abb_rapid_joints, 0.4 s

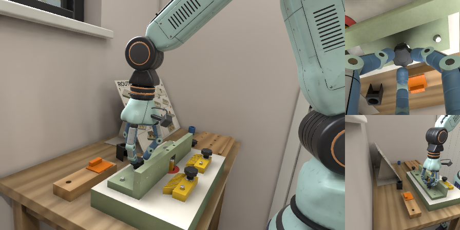R joints -5 8 116 -1 45 -30, 389 33 80, 0 0 -100, 82 58 1, 26, tips 0 -21 147, 18 11 147, -18 10 147. Torso joints 171. Base. Camera 167 481 312, 29 -93 -23, -94 -32 10
MoveAbsJ [-4.7,7.8,116.3,-0.9,44.7,-30.1], vmax, fine, tool0;
g_MoveTo 25.9;
Set_thumb [0.0,-21.1,146.8];
Set_index [18.2,10.6,146.8];
Set_middle [-18.1,10.0,146.6];
Set_torso [171.3];
Set_base [0.0,0.0,0.0];

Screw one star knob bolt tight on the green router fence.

MoveAbsJ [-4.8,8.3,116.4,-1.4,44.2,-73.3], vmax, fine, tool0;
g_MoveTo 25.7;
Set_thumb [0.0,-20.7,145.8];
Set_index [17.9,10.7,146.7];
Set_middle [-18.7,10.2,147.3];
